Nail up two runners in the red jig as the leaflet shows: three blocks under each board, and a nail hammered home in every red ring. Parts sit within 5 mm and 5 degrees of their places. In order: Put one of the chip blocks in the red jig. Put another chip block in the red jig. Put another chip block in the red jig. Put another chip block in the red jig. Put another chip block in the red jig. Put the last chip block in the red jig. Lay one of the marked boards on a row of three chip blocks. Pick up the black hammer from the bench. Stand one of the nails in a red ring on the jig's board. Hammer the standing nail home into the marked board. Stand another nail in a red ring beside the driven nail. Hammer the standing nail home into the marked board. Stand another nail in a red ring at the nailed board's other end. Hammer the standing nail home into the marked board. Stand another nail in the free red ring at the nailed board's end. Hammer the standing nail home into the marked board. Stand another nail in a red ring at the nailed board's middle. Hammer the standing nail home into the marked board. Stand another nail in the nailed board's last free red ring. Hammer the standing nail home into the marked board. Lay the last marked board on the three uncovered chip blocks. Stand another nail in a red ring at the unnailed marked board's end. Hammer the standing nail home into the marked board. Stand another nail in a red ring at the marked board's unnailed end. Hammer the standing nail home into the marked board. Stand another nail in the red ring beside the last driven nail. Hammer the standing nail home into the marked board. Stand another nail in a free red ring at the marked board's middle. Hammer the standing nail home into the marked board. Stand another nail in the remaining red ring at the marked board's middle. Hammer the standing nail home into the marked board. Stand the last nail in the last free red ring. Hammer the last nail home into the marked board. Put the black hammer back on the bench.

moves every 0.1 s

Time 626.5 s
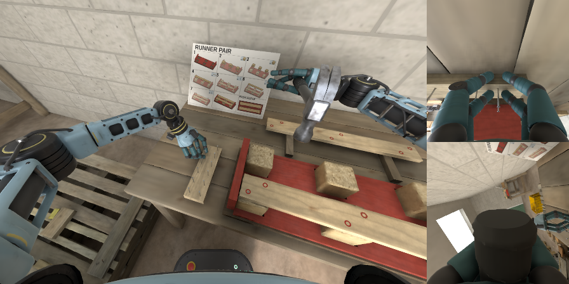C551 R549560368407500536487594468000t519522628i519532641m481511640r481489640e618555273 L486627341546587486529500596013t519515631i519486631m481486631r481514631e409567292 E500550

Rm500492498
Lt500495500i500504500m500504500r500495500
hold
Rm500490498 Lt500495500i500505500m500504500r500495500
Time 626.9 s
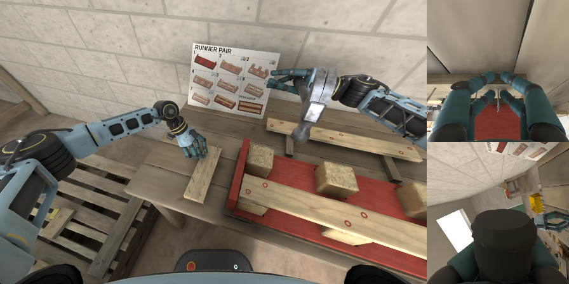C551 R549560368407500536487594468000t519522628i519532641m481511640r481489640e618555273 L486627341546587486529500596006t519511631i519489631m481489631r481510631e409567292 E500550

Lt500495500i500505500m500505500r500495500
Lt500495500i500505500r500495500
Lt500495500i500505500m500505500r500496500
Rm500488497 Lt500499499i500502499m500502499r500497499
